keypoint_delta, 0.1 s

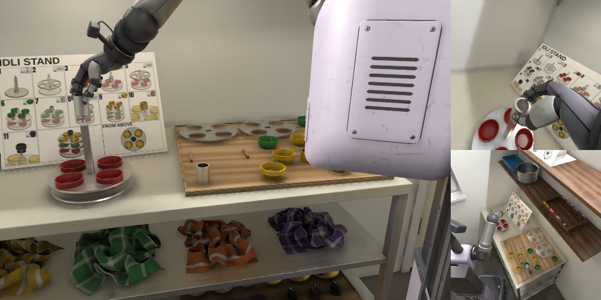R -303 176 776, -35 87 -34, -70 0 72, 24, tips 13 23 104, 20 59 105, 5 60 104, -8 36 47. Base. Camera 384, 0 35 94, 100 0 0

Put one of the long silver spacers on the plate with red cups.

R500522496492502516513502495t502518494i499493498m500491497r500500500 B500500500
